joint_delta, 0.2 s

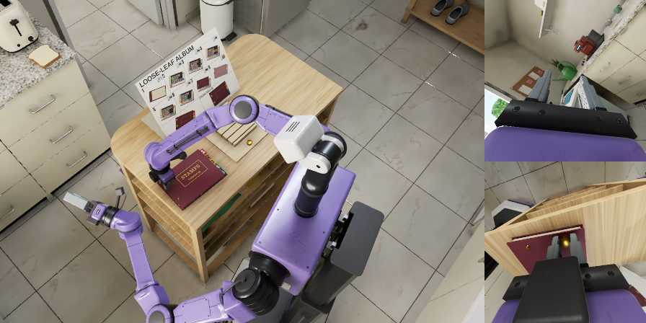R joints 101 2 51 64 -40 -73 0, 572 -16 39, 0 0 -100, 94 -33 0, 21. L joints 49 39 117 86 146 -55 -131, 737 238 211, 98 10 20, 22 -30 -93, 52. Torso joints 795. Base. Camera 18 495 1453, 21 -45 -87, -88 -47 3

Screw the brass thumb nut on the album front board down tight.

R532469434498568538812488 L500500500499500501500499 B500500500
